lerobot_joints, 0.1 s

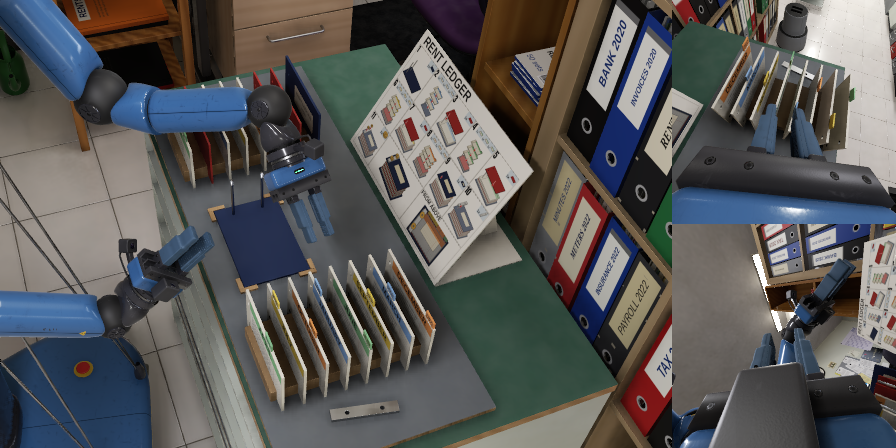R joints -12 -20 82 2 72 91, 407 -153 201, 72 12 68, 66 18 -73, 28. L joints -26 28 81 33 -71 135, 607 -166 204, 28 -71 -65, -94 -35 -3, 22. Torso joints 803. Base. Camera 419 -1092 1309, 15 64 -75, 98 -17 5
{"right_j1.pos": -12.1, "right_j2.pos": -20.5, "right_j3.pos": 81.9, "right_j4.pos": 2.2, "right_j5.pos": 71.8, "right_j6.pos": 91.5, "right_grip.pos": 30, "left_j1.pos": -25.8, "left_j2.pos": 27.8, "left_j3.pos": 80.8, "left_j4.pos": 33.1, "left_j5.pos": -70.9, "left_j6.pos": 135.2, "left_grip.pos": 23, "t1.pos": 802.9, "forward.pos": 0.0, "left.pos": 0.0, "turn_left.pos": 0.0}

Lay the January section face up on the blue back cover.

{"right_j1.pos": -12.1, "right_j2.pos": -20.6, "right_j3.pos": 82.0, "right_j4.pos": 2.2, "right_j5.pos": 71.9, "right_j6.pos": 91.6, "right_grip.pos": 30, "left_j1.pos": -25.9, "left_j2.pos": 27.6, "left_j3.pos": 81.1, "left_j4.pos": 33.0, "left_j5.pos": -71.0, "left_j6.pos": 135.3, "left_grip.pos": 23, "t1.pos": 802.9, "forward.pos": 20.1, "left.pos": 13.3, "turn_left.pos": -4.9}
